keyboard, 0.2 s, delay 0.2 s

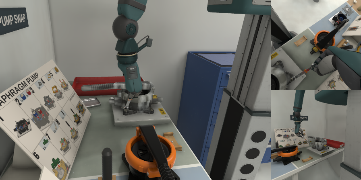R -2 285 634, -11 78 61, 28 61 -74, 0, tips 17 44 122, 17 52 124, 6 46 62. Base. Camera 478, 2 39 92, 100 -4 0

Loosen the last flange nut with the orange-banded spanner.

> d22 r4 s6 k1 e8 j2
